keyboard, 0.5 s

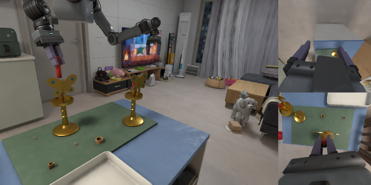R -322 120 643, 35 92 -17, -45 0 -89, 19. L 107 124 1194, -2 98 -17, 64 -12 -76, 94. Base. Camera 456, 2 34 94, 100 -5 0

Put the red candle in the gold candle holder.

R> a4 f52 w6 k1 l2 x19
